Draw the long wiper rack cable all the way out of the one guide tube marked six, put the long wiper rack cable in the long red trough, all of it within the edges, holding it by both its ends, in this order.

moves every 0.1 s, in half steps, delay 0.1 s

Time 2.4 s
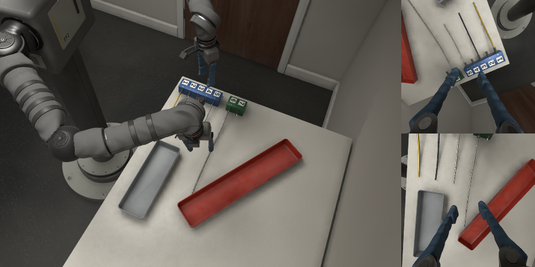C559 R513760391518597518598484485049e420708367 L518753459506600494449509586044e486694540

R579526479509546497493 L558544448494462496493
R579526479509546497500 L559544450495462498500
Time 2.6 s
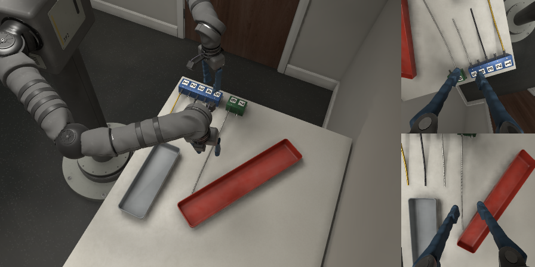C559 R518761390521596518595484474047e422709369 L521756456508600494442509581041e486695537

R579526479508546497496 L559544450495464498494
R576528480507546495500 L553546452494464496500
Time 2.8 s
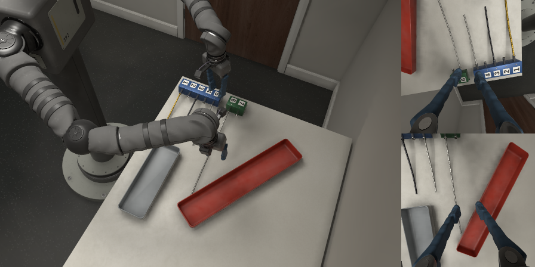C559 R525764388523596518591485461040e427710373 L526760451509599494433511574034e484698531

R567532481507546495500 L546550456496464495500
R552540486509546495500 L537554466496462495500
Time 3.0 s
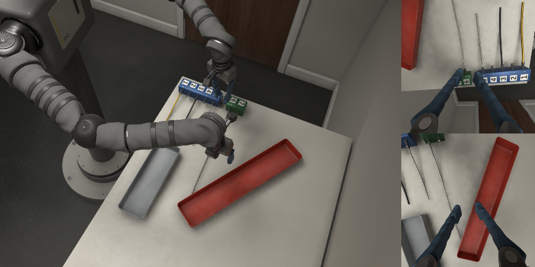C559 R533767386527595517583486446036e433711381 L532765446510599493424512564028e481701520

R537548489509546495500 L528558476496464495500
R521554495507544495500 L516558486495466498500
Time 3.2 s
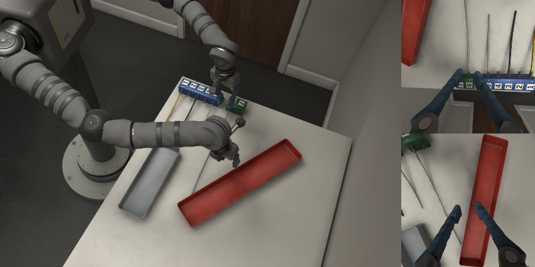C559 R536769385529594516577487438036e434711383 L535769444511599494419513557028e479702517

R511552496507540495497 L508556493495468498500
R506546498506532498500 L505546496497474497500
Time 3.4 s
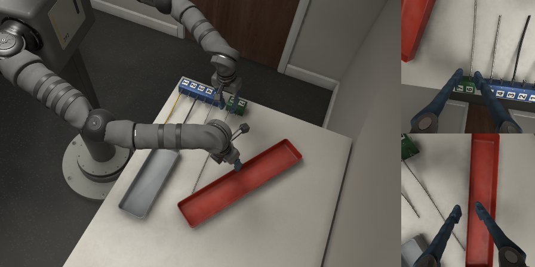C559 R539775385533594514565488425036e434716384 L536775443513599494412514546028e477706512

R502534499506522498500 L501534497499482496500
R500520500502512499497 L502520499499490498500
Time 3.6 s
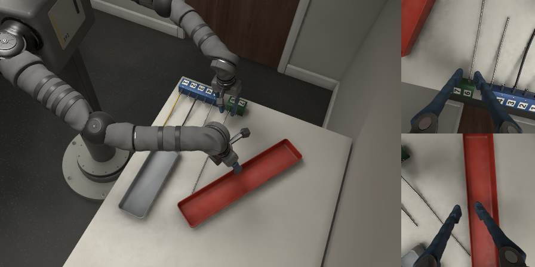C559 R539778384534593512559489420036e434718384 L537778443513599494410515540028e477708512

hold
R500502500500502500500
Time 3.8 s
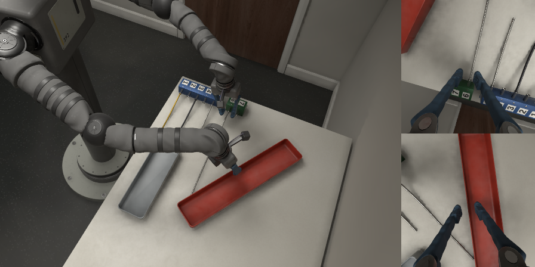C559 R539780384535593512555489417033e433719384 L537780442515599495408516537028e476709512

L500500500
R500500500
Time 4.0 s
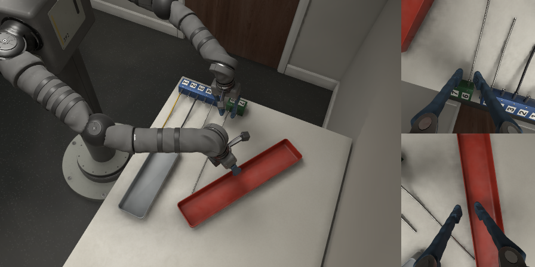C559 R539781384535593511555489417033e433719384 L537781442514599494408516536028e476709512

R500500500
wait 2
R503506501
R505512502
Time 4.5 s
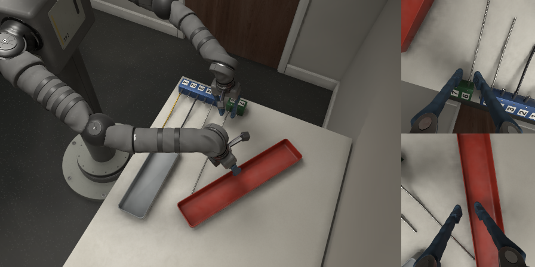C559 R539781384535593511555489417033e433719384 L537781442515599494408516536028e476709512

R508522504
R510530505500500500497
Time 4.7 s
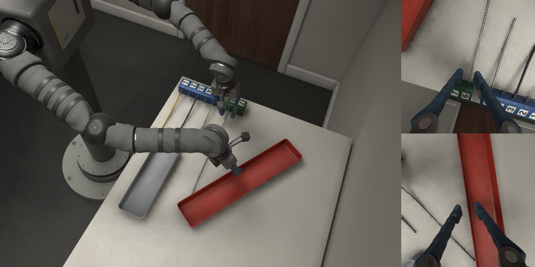C559 R540782385535593512555490417033e434720385 L537781442515599494408516536028e476709512

R513538506
R515538506
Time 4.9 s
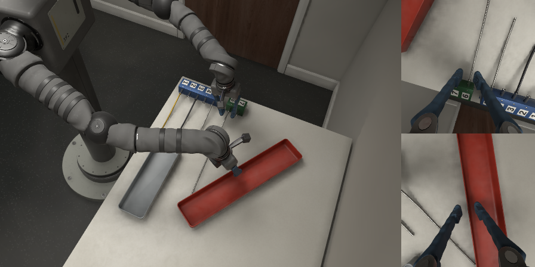C559 R541785385535593512555490417031e435720387 L537781442515599494408516536028e476709512

R512532504
R510522503
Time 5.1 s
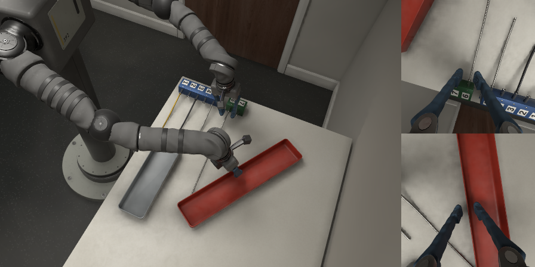C559 R542789386535593512555490417030e437721390 L537781442515599495408516536028e476709512

R505512502
hold
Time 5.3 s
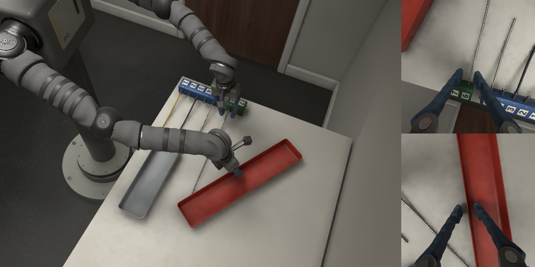C559 R543790386535593512555490417030e438721392 L537781442515599495408516536028e476709512

hold
R500500500500500500470
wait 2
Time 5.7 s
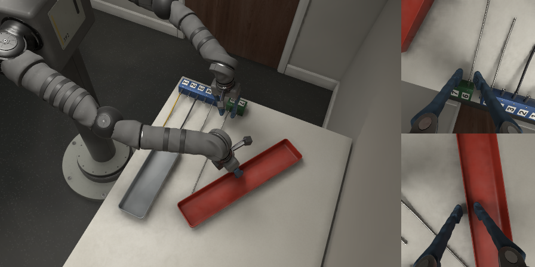C559 R543790386535593512555490417030e438721392 L537781442515599494408516536028e476709512

hold
hold
